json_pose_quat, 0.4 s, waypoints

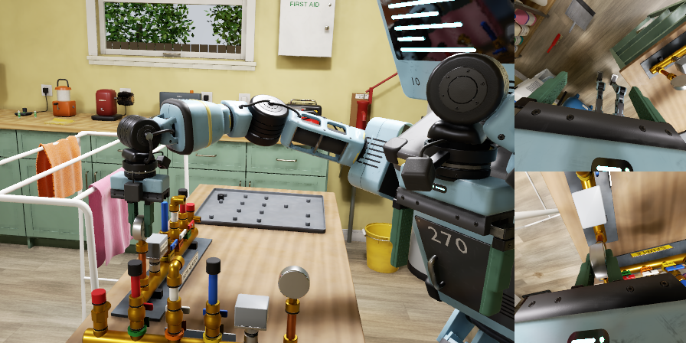R 652 -398 187, 1 0 -100, -78 63 -1, 20. L 487 209 323, 0 0 -100, 0 -100 0, 110. Base. Camera 904 504 556, -49 -83 -25, -87 50 4
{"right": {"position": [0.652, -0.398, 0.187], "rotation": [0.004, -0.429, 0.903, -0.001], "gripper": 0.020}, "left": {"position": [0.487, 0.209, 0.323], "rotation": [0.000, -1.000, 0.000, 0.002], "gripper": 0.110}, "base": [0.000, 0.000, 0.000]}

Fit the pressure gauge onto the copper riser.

{"right": {"position": [0.652, -0.398, 0.168], "rotation": [0.004, -0.429, 0.903, 0.000], "gripper": 0.009}, "left": {"position": [0.487, 0.210, 0.323]}}
